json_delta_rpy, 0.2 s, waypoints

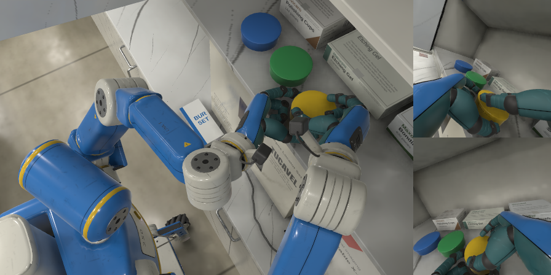R 509 -98 664, 5 81 -59, 100 -6 0, 34, tips 15 11 125, 15 77 125, 7 44 73. L 496 -89 630, 90 -26 -34, -27 -96 0, 45, tips 16 -5 124, 16 -85 126, 6 -45 62. Base. Camera 209 -326 1245, 17 40 -90, 90 -44 -3

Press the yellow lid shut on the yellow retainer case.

{"right": {"position": {"x": 0.2, "y": 0.0, "z": -0.1}, "grip": 0.35, "thumb": {"thumb_x": -0.2, "thumb_y": 0.9, "thumb_z": -0.8}, "index": {"index_x": -0.5, "index_y": 1.3, "index_z": 0.0}, "middle": {"middle_x": 0.0, "middle_y": -1.0, "middle_z": 0.9}}, "left": {"position": {"x": 0.6, "y": -0.1, "z": -0.2}, "grip": 0.31, "thumb": {"thumb_x": -0.4, "thumb_y": -11.7, "thumb_z": -0.1}, "index": {"index_x": 0.5, "index_y": 11.2, "index_z": -0.4}, "middle": {"middle_x": 0.0, "middle_y": 0.0, "middle_z": 0.1}}}
